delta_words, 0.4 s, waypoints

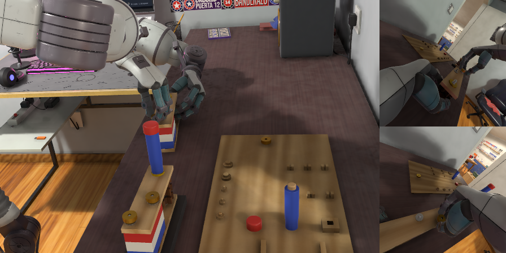R -145 522 1103, -1 100 0, 65 1 -76, 19, tips 21 36 153, 33 77 154, 9 75 154. L -114 590 1266, -68 38 -63, -68 -1 73, 38, tips 22 -27 153, 29 -85 154, 6 -88 154. Base. Camera 634, -4 46 89, 100 10 0

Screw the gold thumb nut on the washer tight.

R right 1 up 11 ccw 22 open 15t500494500i500508500m500511500 L down 1 near 1 tipaway 0 close 14t500488498i501507498m500504499 B500500500
